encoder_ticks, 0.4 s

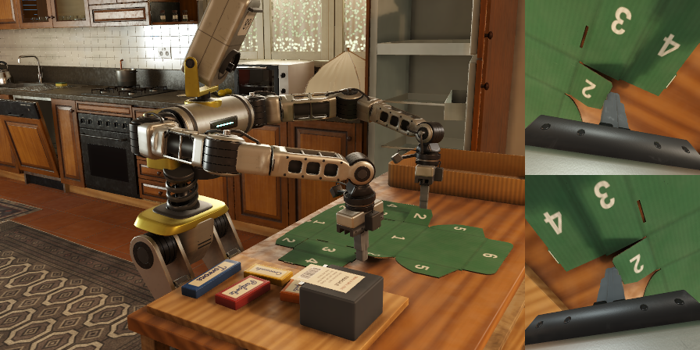R joints 90 16 -101 59 -79 77 -127, 568 -89 888, 0 11 -99, 21 97 11, 0. L joints 95 40 -110 58 -71 76 -153, 567 314 890, 0 -11 -99, -21 97 -11, 0. Torso joints 386. Base. Camera 1086 -1204 1405, -56 79 -26, 82 57 -3
3075,2234,903,2714,1145,2920,603,0,3127,2501,798,2710,1236,2912,309,0,386,0,0,2048

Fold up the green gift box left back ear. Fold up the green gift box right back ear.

3079,2250,946,2731,1196,2893,590,0,3124,2517,852,2712,1310,2929,286,0,390,0,0,2048
